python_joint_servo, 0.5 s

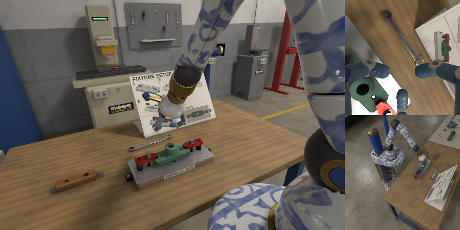R joints -12 18 -4 126 39 2 30, 551 75 140, 55 9 -83, 44 -88 20, 41, tips 0 -29 132, 24 14 132, -25 14 133. Torso joints 581. Base. Camera -12 304 449, 82 -39 -41, -44 -90 -4
arm.servo_j([-0.203, 0.313, -0.061, 2.205, 0.679, 0.039, 0.532])
arm.gripper.move(0.041)
arm.move_thumb(0.000, -0.029, 0.132)
arm.move_index(0.024, 0.014, 0.132)
arm.move_middle(-0.025, 0.014, 0.133)
torso.move(0.581)
base.move(0.000, 0.000, 0.000)

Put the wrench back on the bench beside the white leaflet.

finish()
